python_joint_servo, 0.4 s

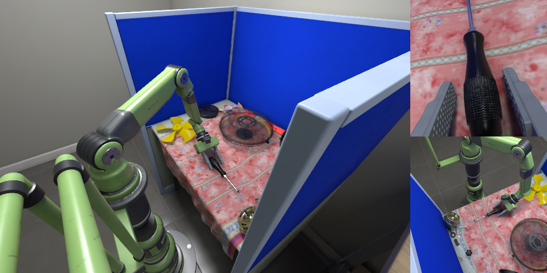R joints -25 70 93 -74 68 -36, 385 -2 12, 0 -76 -64, -100 0 0, 53. Camera 47 -410 646, 42 63 -65, 83 -56 0
arm.servo_j([-0.434, 1.229, 1.624, -1.285, 1.193, -0.635])
arm.gripper.move(0.053)

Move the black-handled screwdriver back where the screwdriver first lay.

arm.servo_j([-0.434, 1.227, 1.626, -1.285, 1.193, -0.635])
arm.gripper.move(0.013)
